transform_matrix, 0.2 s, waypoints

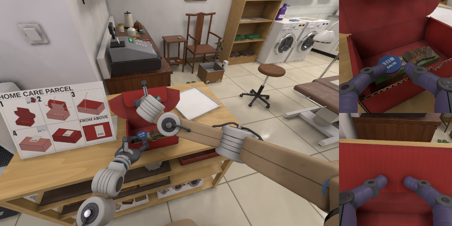R 618 -52 195, 87 -1 -50, -1 -100 0, 23, tips 0 -20 146, 0 20 146. L 487 13 84, 84 -40 -37, -43 -90 1, 24, tips 0 21 146, 0 -20 146. Base. Camera 100 -22 583, 71 -20 -68, -27 -96 0
right matrix: 0.496 -0.009 0.869 0.618 -0.001 -1.000 -0.009 -0.052 0.869 0.004 -0.496 0.195; gripper: 0.023; thumb: 0.000 -0.020 0.146; index: 0.000 0.020 0.146
left matrix: 0.338 -0.431 0.837 0.487 -0.154 -0.902 -0.402 0.013 0.928 0.007 -0.372 0.084; gripper: 0.024; thumb: 0.000 0.021 0.146; index: 0.000 -0.020 0.146
base: 0.000 0.000 0.000

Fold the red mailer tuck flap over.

right matrix: 0.495 -0.009 0.869 0.616 -0.001 -1.000 -0.009 -0.052 0.869 0.004 -0.495 0.194; gripper: 0.029; thumb: 0.000 -0.024 0.147; index: 0.000 0.024 0.147
left matrix: 0.340 -0.431 0.836 0.487 -0.161 -0.902 -0.400 0.013 0.926 0.001 -0.376 0.083; gripper: 0.028; thumb: 0.000 0.024 0.146; index: 0.000 -0.023 0.146
